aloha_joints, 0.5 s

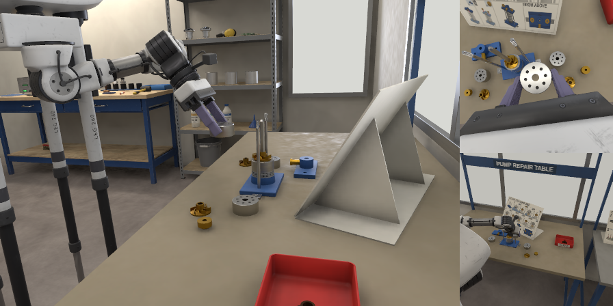R joints -81 99 82 131 -69 -79 106, 707 135 171, 54 20 -82, 35 -94 1, 57. Torso joints 652. Base. Camera 1200 -474 322, -59 76 -26, 80 60 -5
[-1.416, 1.727, 1.423, 2.280, -1.202, -1.383, 1.849, 0.52, 0.652, 0.000, 0.000, 0.000]

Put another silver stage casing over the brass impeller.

[-1.470, 1.759, 1.323, 2.054, -1.342, -1.351, 2.128, 0.44, 0.651, 0.000, 0.000, 0.000]
